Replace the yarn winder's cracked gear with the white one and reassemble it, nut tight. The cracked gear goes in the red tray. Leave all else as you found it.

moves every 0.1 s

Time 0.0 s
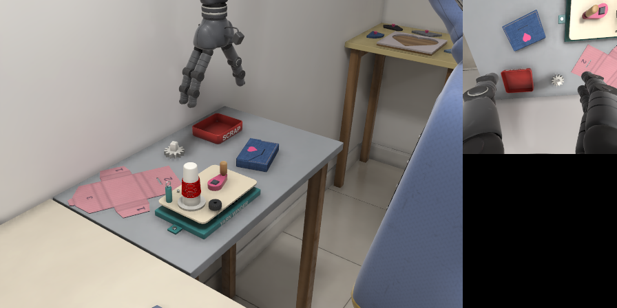C529 R491616542500600499429499429152t500408677i515590678m485590678e595508573

R500499499
B500500506
B500500521
B500500538
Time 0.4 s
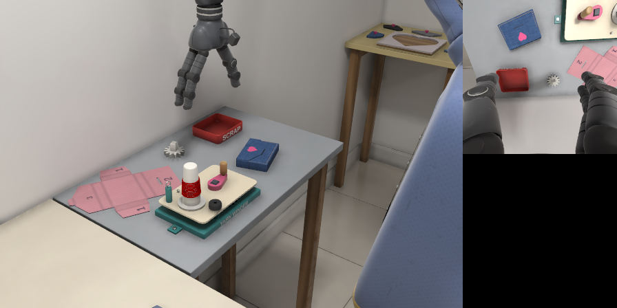C529 R486616538499600499432499427152t500408677i515590678m485590678e591508572

B500500549
B500500548
B500500536
B500500517
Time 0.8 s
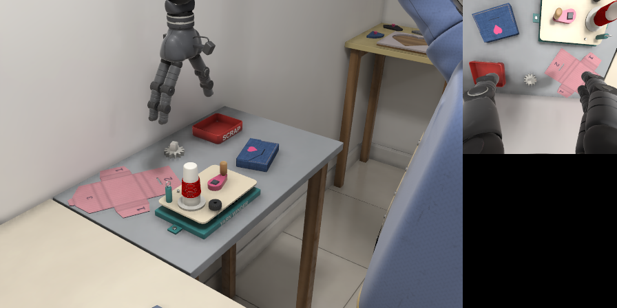C529 R472616521500600499441500419152t500408677i515590678m485590678e572508568

hold
hold
hold
hold
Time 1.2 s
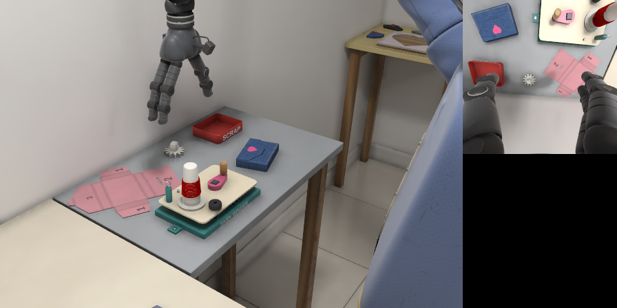C529 R473616521500600499441499419152t500408677i515590678m485590678e571508568

hold
hold
hold
R501499490500497500500t500508500i500492500m500492500
R503500480500494500500t500512500i500488500m500488500
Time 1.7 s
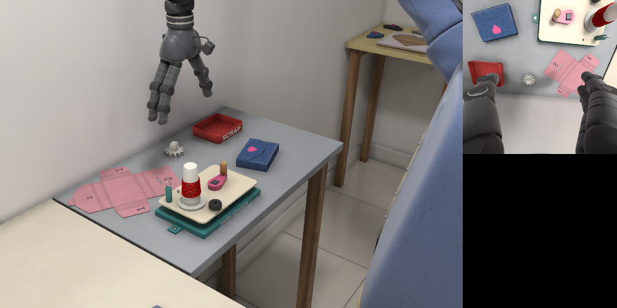C529 R473616520500600499443499418152t500410677i515588679m485588679e571508567

R505501466501490500500t500511500i500489500m500489500
R506502455501487500500t500509499i500490499m500490499
R507502448500485500500t500507500i500489500m500489500e484494482
R507502446500483500500t500506500i500489500m500489500e484494480
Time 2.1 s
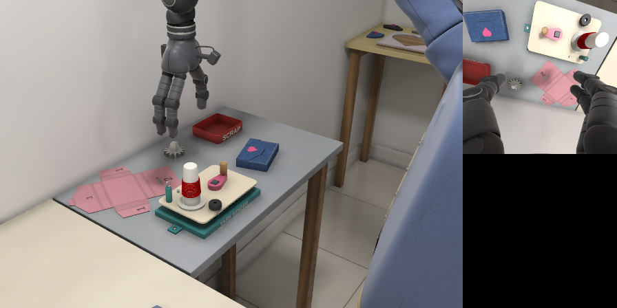C529 R475617503500600500458500409126t500424677i515572678m485572678e565506562

R508502445500483500500t500506500i500489500m500489500e482495479
R508503445500483500500t500507500i500489500m500489500e481497478
R507502448499484500500t500507500i500489500m500489500e482496478
R507502452499485500500t500508500i500488500m500488500
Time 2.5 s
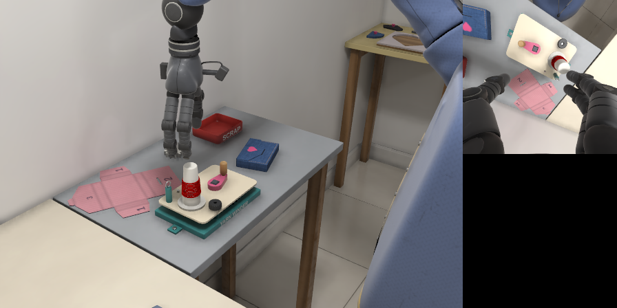C529 R478618481500600501481501402104t500432677i515559678m485559678e558503551

R505501464499489500500t500509500i500489500m500489500
R503500476500493500500t500509500i500488500m500488500
R502500488t500509500i500488500m500488500
Rt500509500i500489500m500489500
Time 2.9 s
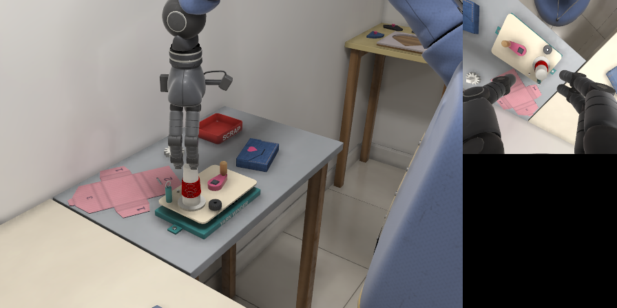C529 R479619470500600501493501400079t500443677i515545678m485545678e554502545

Rt500509500i500495500m500495500
Rt500511500i500496500m500496500
Rt500512500i500498500m500498500
Rt500503499i500496499m500496499
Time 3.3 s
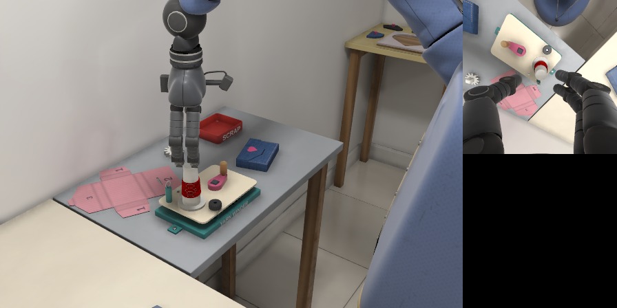C529 R479619470500600500493500400060t500456677i515538678m485538678e554502546

Rt500510498i500491498m500491498
R500499499t500503500i500498500m500498500
Rt500510498i500496499m500496499
Rt500499501i500505501m500505501
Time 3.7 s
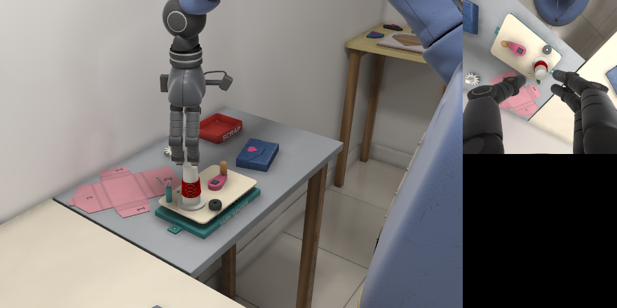C529 R479619470500600500493500400048t500463676i515533677m485533677e554502546

R500498498
R500498497t500496501
hold
hold
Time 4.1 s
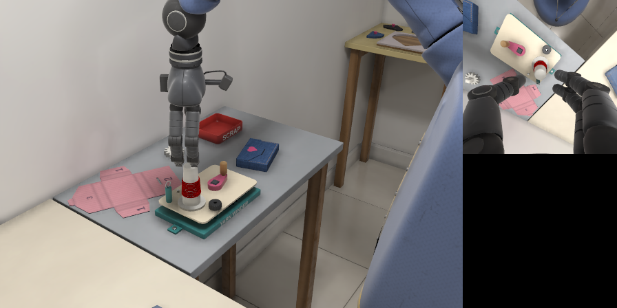C529 R479619470500600500493500400054t500461677i515537678m485537678e554502545

hold
R500506499
R500513499
R500519499499500499500
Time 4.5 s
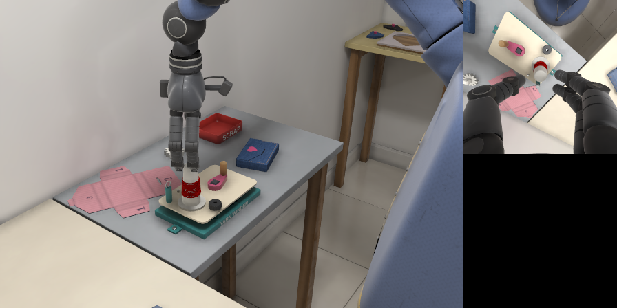C529 R479622470500600500493500400054t500461677i515537678m485537678e552504546

R501521498e491512504
R501520499
R501514499
R500507498
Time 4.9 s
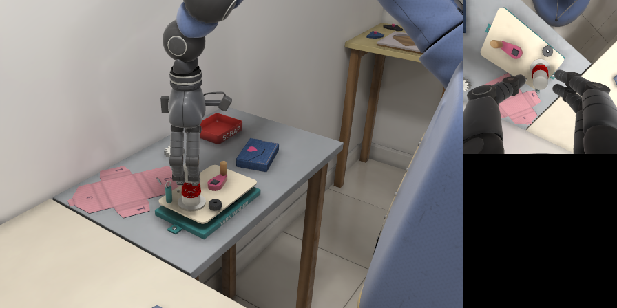C529 R479630470501600500493500400054t500461677i515537678m485537678e549508547

R500502498
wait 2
Rt500505500i500495500m500495500
hold
Rt500505500i500495500m500495500
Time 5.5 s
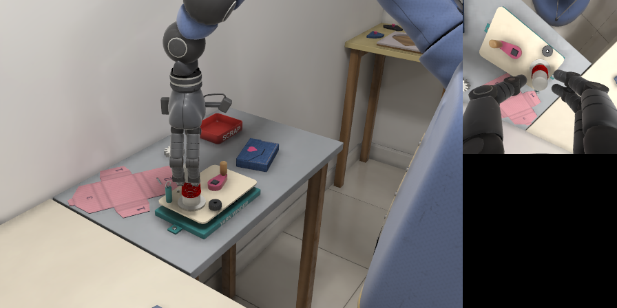C529 R479630470500600499493500400047t500464677i515534678m485534678e549508547

Rt500505500i500495500m500495500
Rt500505500i500495500m500495500
Rt500505500i500495500m500495500
Rt500505500i500495500m500495500
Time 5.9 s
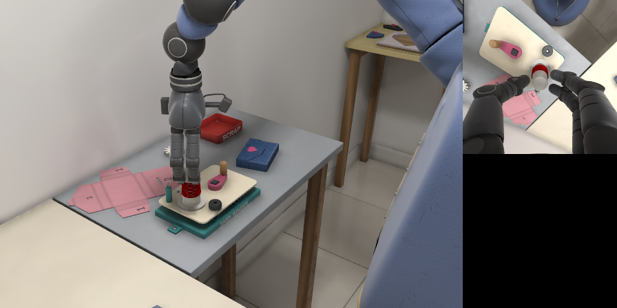C529 R479630470500600499493500400036t500470677i515528678m485528678e549508547

Rt500505500i500495500m500495500
Rt500505500i500495500m500495500
Rt500505500i500495500m500495500
Rt500505500i500495500m500495500
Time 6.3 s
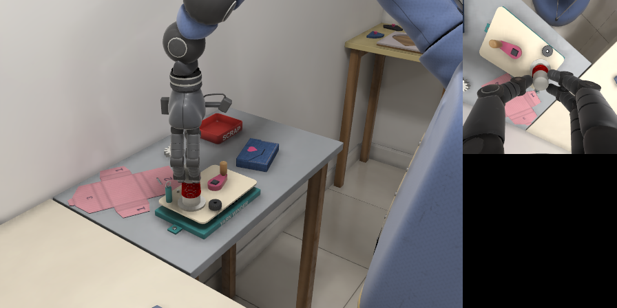C529 R479630470500600499493500400024t500476677i515523678m485523678e549508547

Rt500499500i500495500m500495500
Rt500499500i500500499m500495500
Rt500504499i500498499m500499499
Rt500511496i500495498m500496498
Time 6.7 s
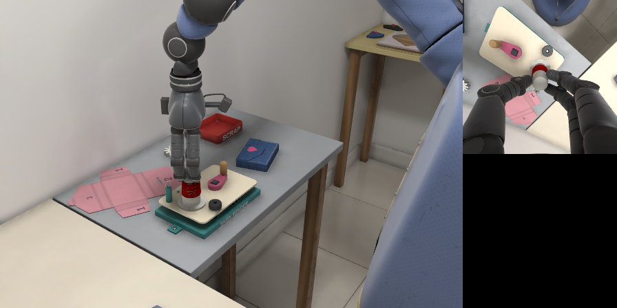C529 R479630470500600499493500400022t500475677i515521678m485519678e549508547

Rt500514496i500492498m500494498
R500494499t500511496m500493497
R500485499i500491498
R500473499m500492497
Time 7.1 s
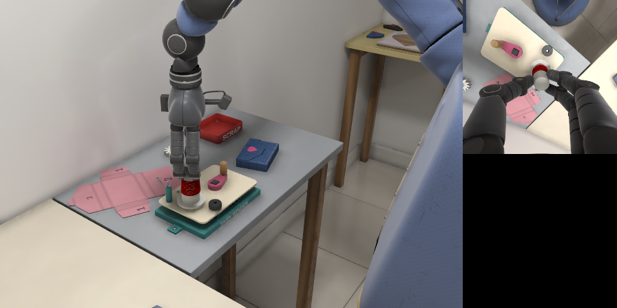C529 R479628470500600499493499400019t500479676i515521678m485519678e550507547

R501463499i500491497
R495460497501496500500e514479488
R484464493501491500500t500511496i500490496m500491497e507480479
R470477489500484500500t500513495i500489496m500490497e493487472
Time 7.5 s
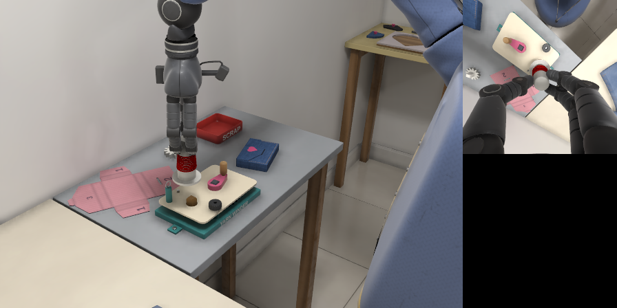C529 R476613469500600500499500400019t500478676i515521678m485519678e555499542

R457496486500476500500t500514495i500488496
R452512485500473500500
R454523485500474500500m500490496
R465529488500479501500
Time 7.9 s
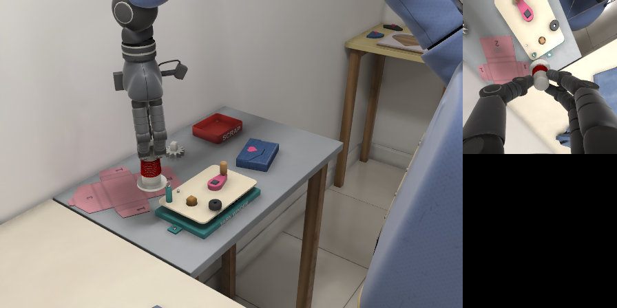C529 R458616463501600499534499406019t500479676i515521678m485519678e544500528

R478534492501486501500e476516485
R489534495501493501500e481516494
R496530497500497501500e486516502
R500527499e489516507
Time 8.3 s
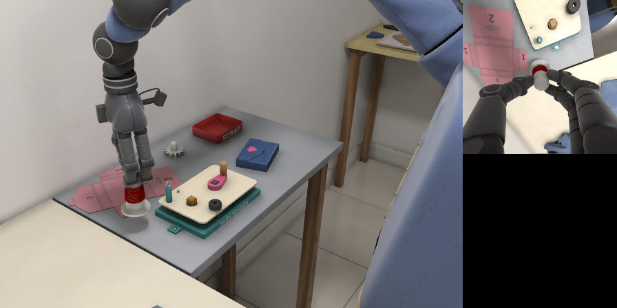C529 R451629461501600500547500412019t500479676i515521678m485519678e535506524

R501526500e490516507
R501522499e491514505
R501516499e493511504
R501509499
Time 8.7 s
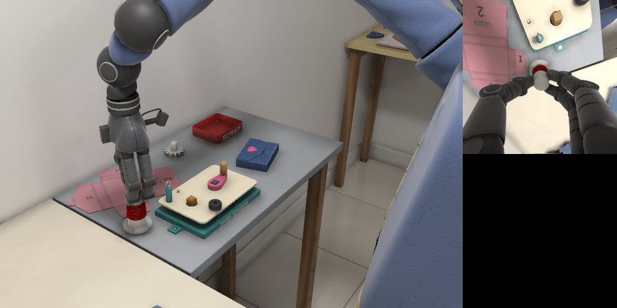C529 R451639461501600500547500412019t500479676i515521678m485519678e532512526

R501503499
hold
hold
Rt500507497i500494498m500495498
Rt500501500i500499500m500499500
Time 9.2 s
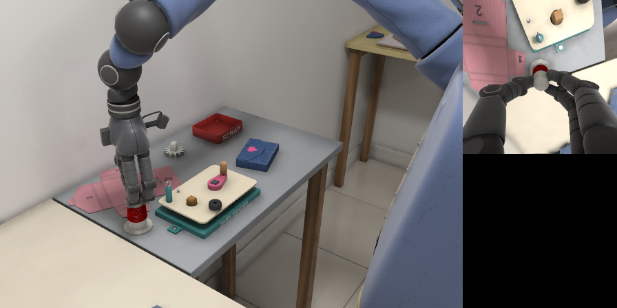C529 R451640461501600500547500412019t500478676i515521678m485519677e531512526

Rt500499500i500502500m500501500
Rt500498500i500503500m500503500
Rt500497500i500504500m500504500
Rt500492500i500508500m500509500
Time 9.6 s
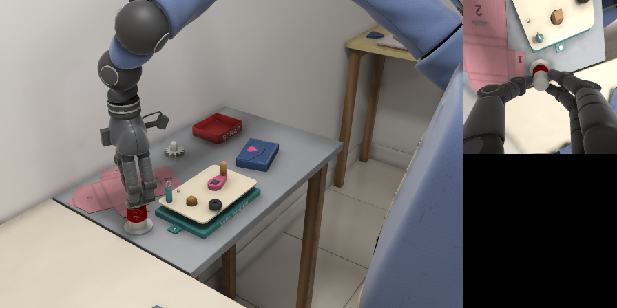C529 R451640461501600500547500412026t500475677i515524678m485522678e531512526

Rt500489500i500510500m500512500
Rt500492500
hold
hold
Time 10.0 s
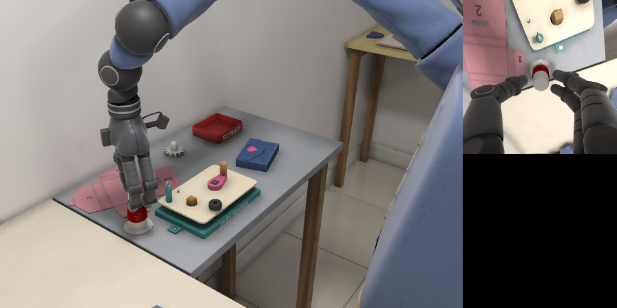C529 R451640461501600500547500412045t500465677i515533678m485533678e531512526

R500496499
R500491499
R500485499
R501480499
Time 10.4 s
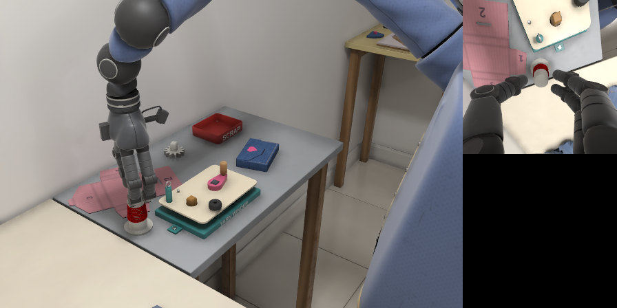C529 R451636461501600500547500412046t500465677i515533678m485533678e533511526

R505478502500499500500
R512479506500496500500
R522485513500491500500e520485513
R531492519500488500500e525485520
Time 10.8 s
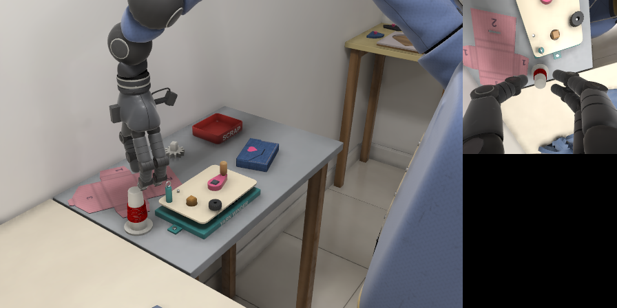C529 R457629465500600500555500416046t500465677i515533678m485533678e539505529

R538499523500486500500
R541503524500484500500
R543505525500483499500
R543505525500483499500e530493527
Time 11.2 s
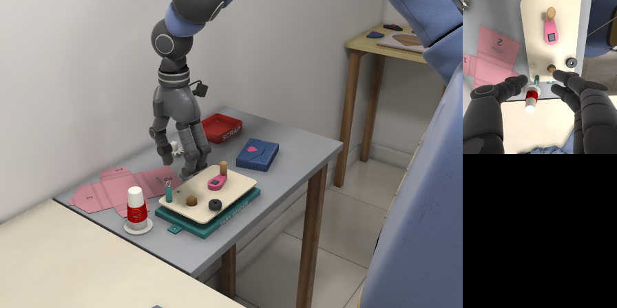C529 R475631476500600500573500431046t500465677i515533678m485533678e552501541

R541505524500484499500e530493525
R539504523500485499500e528495523
R532504519500488499500
R521502512500492499500
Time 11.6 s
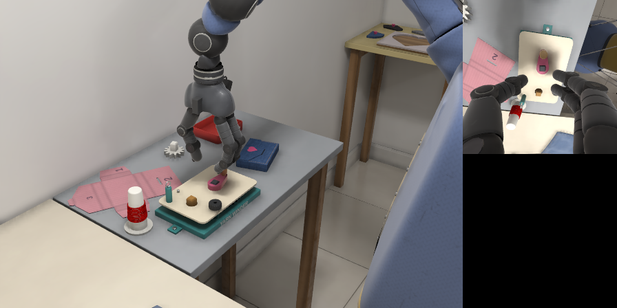C529 R490633485500600499585500447046t500465677i515533678m485533678e564498551

R511501506501495499500
R504499501
hold
hold
